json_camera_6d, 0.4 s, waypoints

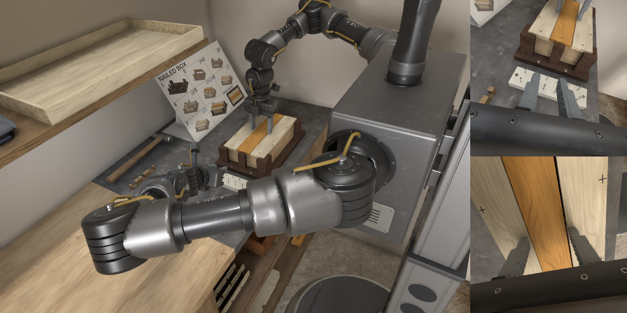R 97 -105 1235, 8 79 61, 85 27 -45, 59. L -51 40 1048, 40 -14 91, 91 19 -37, 26. Base. Camera 1589, -9 -78 -62
{"right": {"position": [0.097, -0.105, 1.235], "rotation": [0.525, -0.554, 0.646, 0.848, 0.273, -0.454], "gripper": 0.059}, "left": {"position": [-0.051, 0.040, 1.048], "rotation": [0.121, -0.972, -0.203, 0.908, 0.191, -0.373], "gripper": 0.026}, "base": [0.000, 0.000, 0.000]}

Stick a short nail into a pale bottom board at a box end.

{"right": {"position": [0.094, -0.113, 1.226], "rotation": [0.524, -0.564, 0.639, 0.848, 0.270, -0.457], "gripper": 0.059}, "left": {"position": [-0.051, 0.039, 1.048], "rotation": [0.121, -0.972, -0.203, 0.908, 0.191, -0.373], "gripper": 0.026}, "base": [0.000, 0.000, 0.001]}
